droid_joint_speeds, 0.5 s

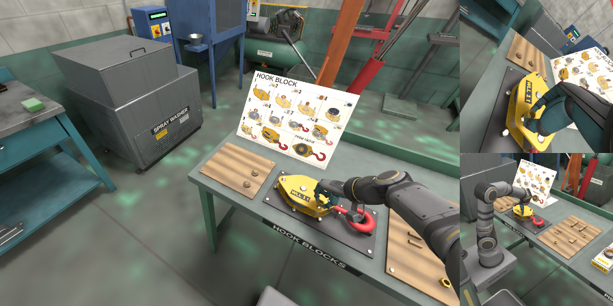R joints 29 4 37 119 42 43 -80, 429 139 73, 0 1 -100, 50 87 0, 7, tips 13 25 104, 13 51 105, 5 38 53. Torso joints 483. Base. Camera 9 203 589, 61 38 -69, 53 -85 0

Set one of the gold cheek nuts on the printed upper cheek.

[-0.02, -0.09, 0.00, 0.10, 0.05, -0.16, 0.18, 1.00, 0.000, 0.000, 0.000, 0.000, 0.000, 0.000, 0.000, 0.000, 0.000, 0.000, 0.000, 0.000, 0.000]
